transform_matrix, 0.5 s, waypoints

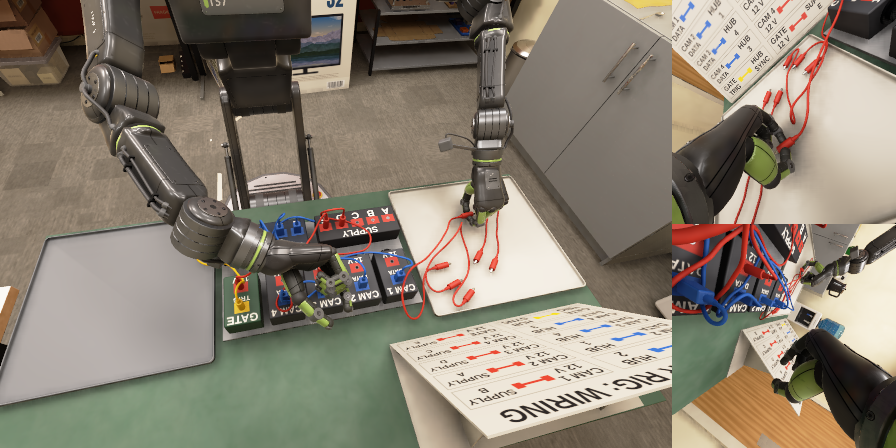R 700 78 165, 83 39 -40, -50 84 -20, 13, tips 15 27 124, 15 67 125, 6 43 74, -10 41 66, -22 39 59. L 479 465 8, 0 0 -100, -100 3 0, 2, tips 18 -34 106, 18 -56 109, 7 -45 62, -10 -43 56, -22 -42 51. Base. Camera 848 23 625, -54 16 -82, 21 98 5
right matrix: -0.264 -0.499 0.825 0.700 -0.363 0.844 0.395 0.078 -0.894 -0.196 -0.404 0.165; gripper: 0.013; thumb: 0.015 0.027 0.124; index: 0.015 0.067 0.125; middle: 0.006 0.043 0.074; ring: -0.010 0.041 0.066; little: -0.022 0.039 0.059
left matrix: -0.026 -1.000 0.002 0.479 -1.000 0.026 0.003 0.465 -0.003 -0.002 -1.000 0.008; gripper: 0.002; thumb: 0.018 -0.034 0.106; index: 0.018 -0.056 0.109; middle: 0.007 -0.045 0.062; ring: -0.010 -0.043 0.056; little: -0.022 -0.042 0.051
base: 0.000 0.000 0.000

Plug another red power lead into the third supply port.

right matrix: -0.263 -0.499 0.825 0.700 -0.363 0.844 0.395 0.078 -0.894 -0.196 -0.404 0.166; middle: 0.006 0.043 0.075; little: -0.021 0.039 0.059
left matrix: -0.028 -1.000 0.002 0.478 -1.000 0.028 0.004 0.466 -0.004 -0.002 -1.000 0.000; gripper: 0.000; thumb: 0.018 -0.036 0.104; index: 0.020 -0.049 0.106; middle: 0.007 -0.044 0.063; ring: -0.010 -0.044 0.056; little: -0.021 -0.042 0.051
